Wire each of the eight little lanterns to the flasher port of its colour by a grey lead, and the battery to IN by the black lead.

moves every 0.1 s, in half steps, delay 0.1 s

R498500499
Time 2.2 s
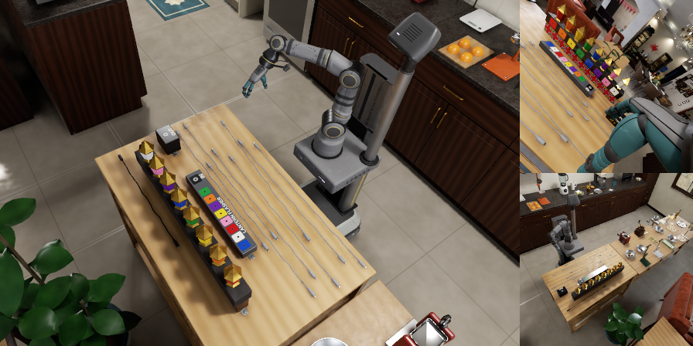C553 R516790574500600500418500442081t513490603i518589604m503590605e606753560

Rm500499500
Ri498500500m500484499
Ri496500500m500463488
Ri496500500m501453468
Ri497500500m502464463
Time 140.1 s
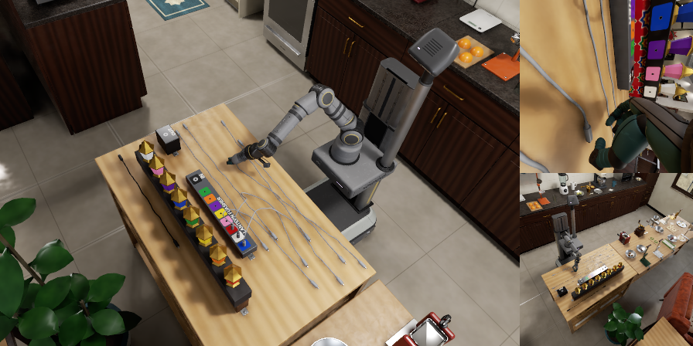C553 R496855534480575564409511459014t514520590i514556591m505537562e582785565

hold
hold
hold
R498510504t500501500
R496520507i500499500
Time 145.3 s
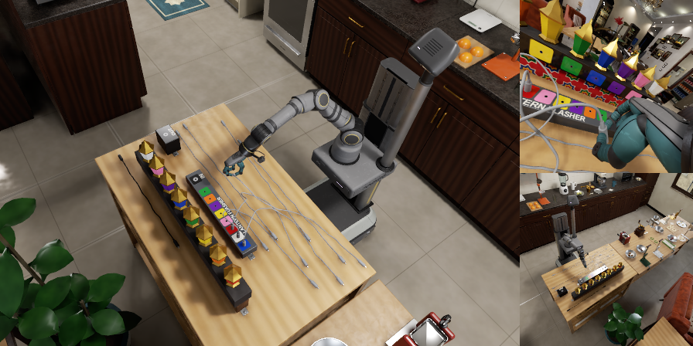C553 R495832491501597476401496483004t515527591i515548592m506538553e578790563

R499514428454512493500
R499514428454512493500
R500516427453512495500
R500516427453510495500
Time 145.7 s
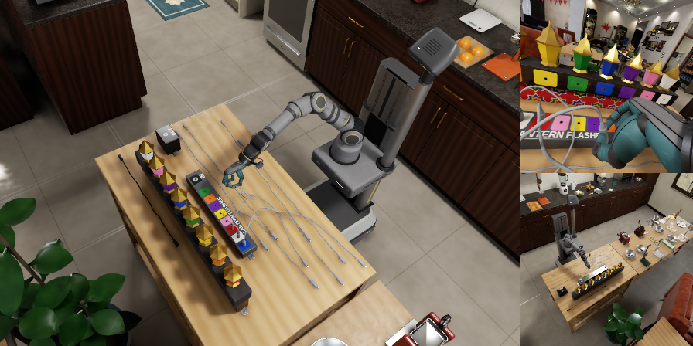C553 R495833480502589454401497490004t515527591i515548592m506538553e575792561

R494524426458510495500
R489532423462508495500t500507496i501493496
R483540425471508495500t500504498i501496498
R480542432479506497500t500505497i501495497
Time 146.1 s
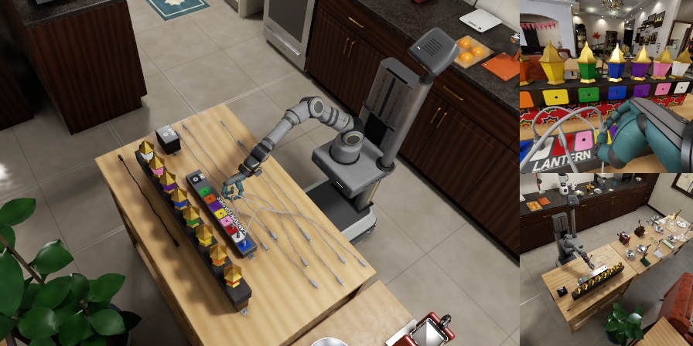C553 R494836467501574433400499497004t515527591i515548592m506538553e573796557

R479538447487504498500t501506497i501494497
R482532460t501505498i501495498
R487522476i501496498
R491514487
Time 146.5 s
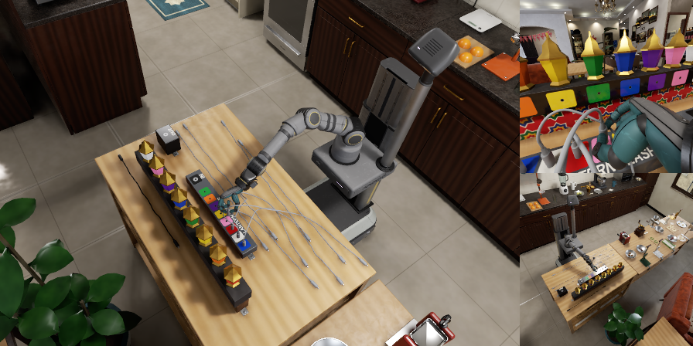C553 R491844454500565424400501501004t515526591i515548592m506538553e570803549

Rt500505498i501495497
R496502498
hold
hold
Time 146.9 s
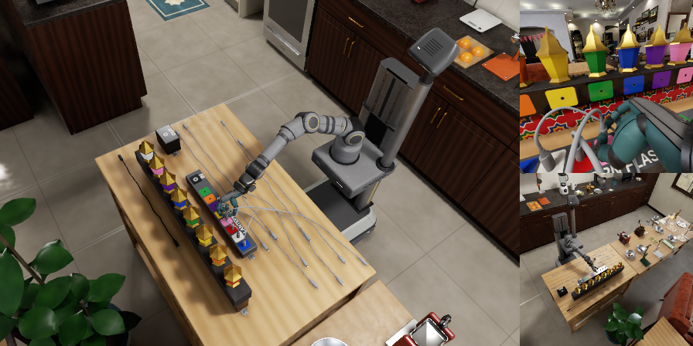C553 R489846453500565424400500501004t515526591i516548592m506538553e569806546

R500498500498500499500
hold
hold
R501506503502500501500
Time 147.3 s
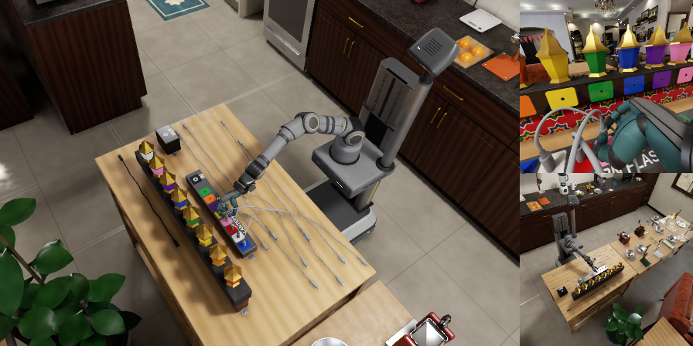C553 R489846452500565424400500501004t515526591i516548592m506538553e569806546

R498514504
R498516504
R499514502
R499510502
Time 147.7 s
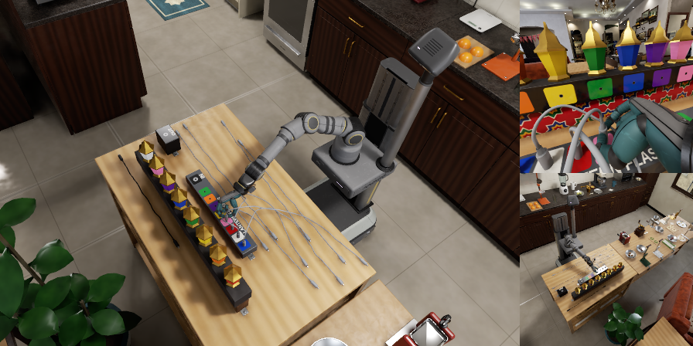C553 R489847453499565424400500501004t515526591i516548592m506538553e569806546

R500510500
R499506502
hold
Rt500506498i501494497
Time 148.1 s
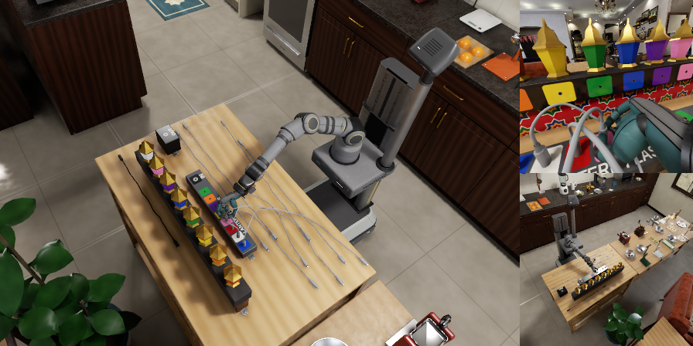C553 R489849453499565424400500501004t515526591i516548592m506538553e569807546

Ri501493497
Rt500508497i501492496
Rt501511495i502490494
R501502498502500501500t502519489i504483488m500500501
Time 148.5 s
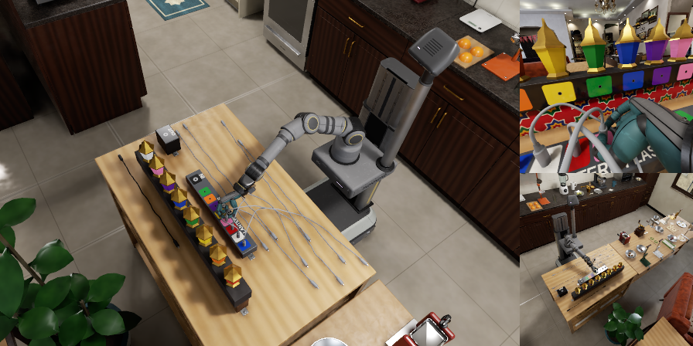C553 R489849453499565424400500501004t515526591i515547592m506538553e569806546

R501502498501500503500t504527481i506476479
Rt504528480i506475478
Rm500500499
R500504500t504529479i507475477
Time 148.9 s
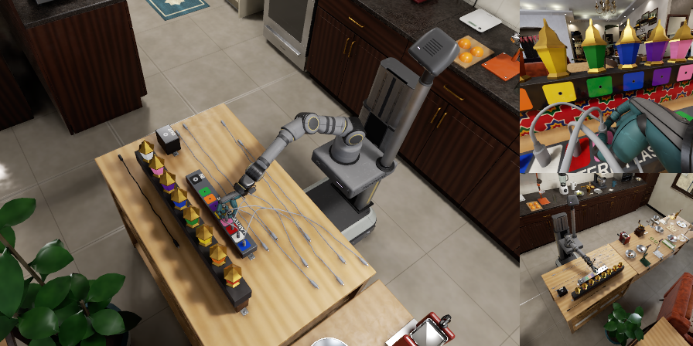C553 R489849453499566425400499501003t515527591i516547592m506538554e569806546

R500508500501500503500t504529478i507474476e500502500
R500510500e501500498
R500514500500500504500e501500498
R501514498
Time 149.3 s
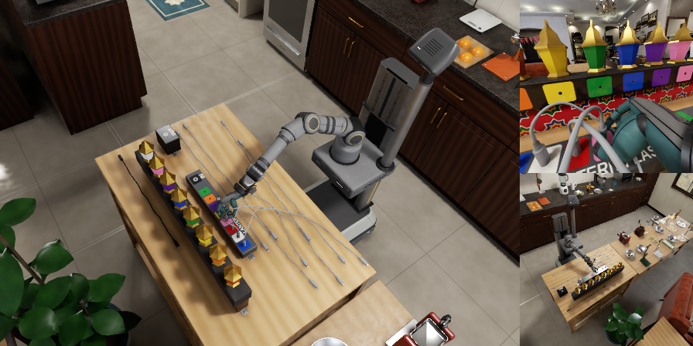C553 R489849453497566425400497501003t516527591i515548593m506538553e569806546

R501516498
R501518498
R501520498
R502522496
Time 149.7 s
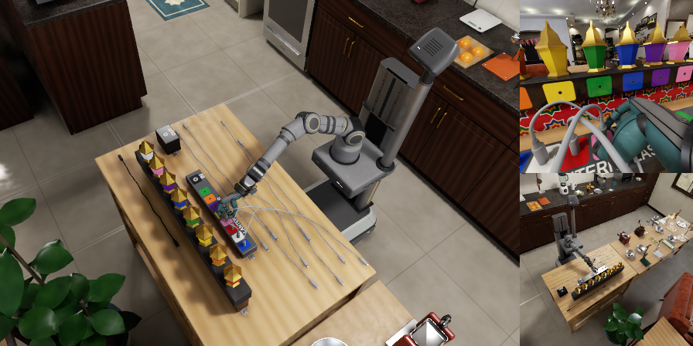C553 R489850453496565424400496501003t516527591i515548592m506538553e570805546

R500522496
hold
hold
R500512500
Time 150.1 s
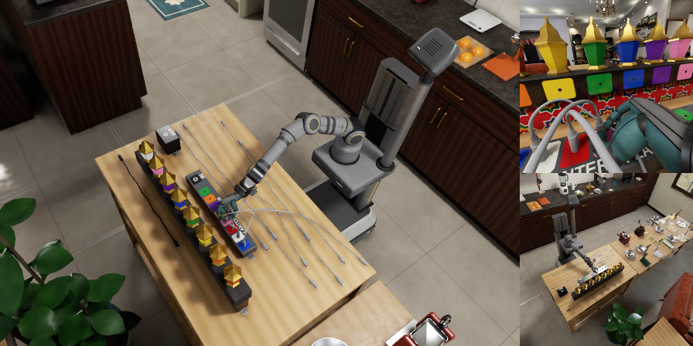C553 R489851453497565424400496501002t519528592i515548593m506538553e570806545

hold
hold
hold
hold
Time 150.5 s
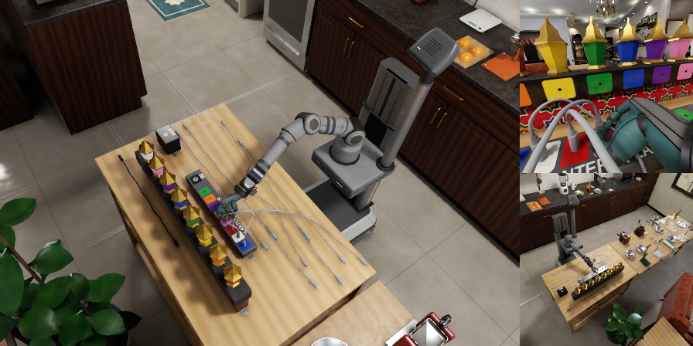C553 R489851453497565424400496501002t519528592i515548593m506538553e570806545

hold
R500506500
R499504502t499526481i506475480
R501502503t498522485i505478484
R500502504t499520487i505480486
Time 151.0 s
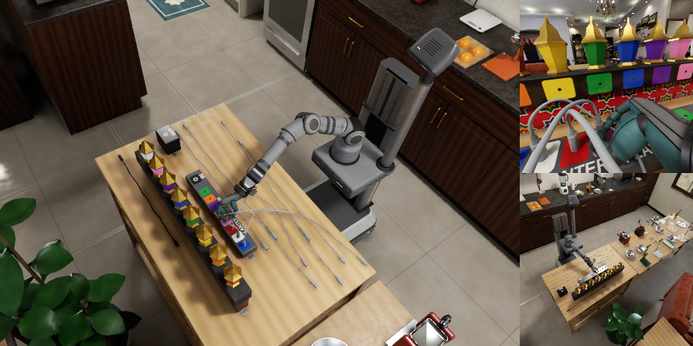C553 R489851453497565424400496501002t519528592i515548593m506538553e570806545

R501502503t498515491i503485490m500500502
Rt497505496i501497496m500500505
Rt496497499i500506498m500498507
Rt496496499i499507498m500499507
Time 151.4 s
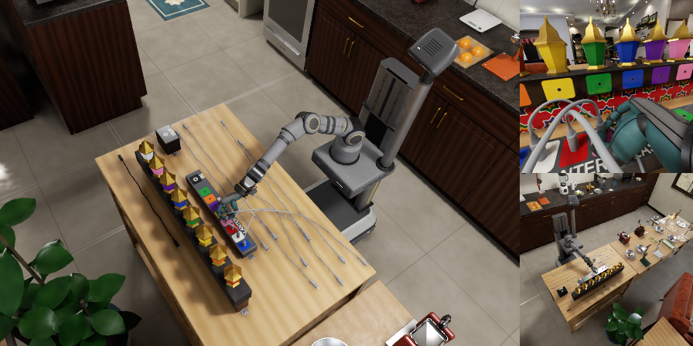C553 R489851453497565424400496501002t518528591i515548593m506538555e570806546

Rt497495500i499508499
Rt499497500i499504500m500500503
Rt500499500i500501500
R499498502
